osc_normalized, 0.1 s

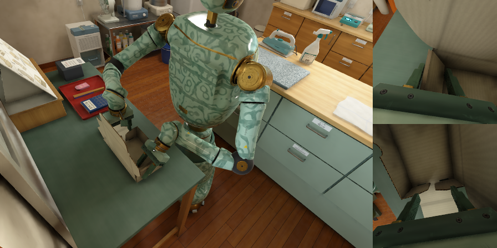R 438 -88 76, 0 0 -100, 100 -2 0, 70. L 471 111 37, 72 -1 -69, -3 -100 -1, 47. Base. Camera 712 505 785, -54 -45 -71, -73 68 12

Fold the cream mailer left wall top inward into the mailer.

[0.000, 0.000, 0.000, 0.000, 0.000, 0.000, -0.29, -0.001, 0.012, 0.000, 0.001, 0.004, 0.011, 0.33, 0.000, 0.000, 0.000]
